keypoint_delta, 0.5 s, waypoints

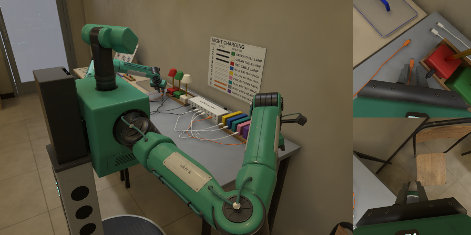R 323 506 691, 25 97 0, -2 0 -100, 25. L -110 682 1783, 18 82 54, 95 0 -32, 22. Base. Camera 723, 0 45 89, 100 -1 0

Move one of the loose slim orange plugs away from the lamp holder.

R500500500 L505527515500500500500500500 B500500500
